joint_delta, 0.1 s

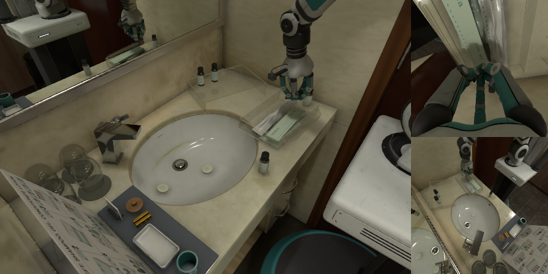R joints 24 17 122 -13 47 60, 416 -202 905, -17 -11 -98, 27 -96 6, 6, tips 0 -7 146, 11 -6 147, 8 11 147, -4 11 145, -12 -5 146. Torso joints 643. Base. Camera 149 565 1416, 50 -54 -68, -76 -65 -4

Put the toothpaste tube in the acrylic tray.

R549521502464472539494t500503498i491505495m494492495r501495498l508503496 B500500500
